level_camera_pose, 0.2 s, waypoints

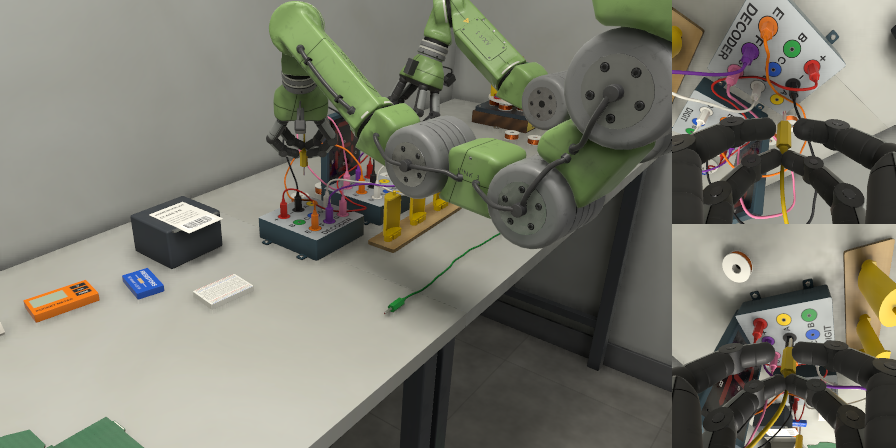R 142 400 1303, -34 93 -16, 59 8 -80, 12, tips 18 -14 131, 18 14 130, -18 7 143, -18 -6 143. L -59 386 1108, 0 92 39, -100 0 0, 12, tips 18 14 131, 18 -14 130, -18 -8 145, -18 5 143. Base. Camera 560, 0 43 90, 100 0 0
R536600576466593484559508420012t500500500i500500500m500500500r500500500 L485597527500592539400500500012t500500500i500500500m500500500r500500500 B500500500

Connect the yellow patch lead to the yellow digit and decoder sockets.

R534606576463591483557508418012t500500499m500487492r500510495 L488603534501588547400501498012t500501499m500513494r500494497
